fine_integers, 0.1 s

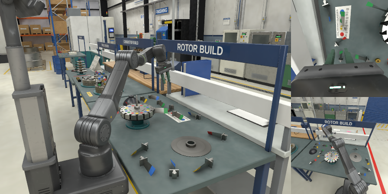R 661 467 250, 25 2 -97, -96 -10 -25, 30. Base. Camera -38 -854 593, 36 89 -29, 92 -38 -3
66062,46697,25035,-21900,19717,-2525,3026,0,0,0

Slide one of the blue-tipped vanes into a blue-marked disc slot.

70430,41822,24962,-22096,19451,-2505,3026,-1,-11,-1
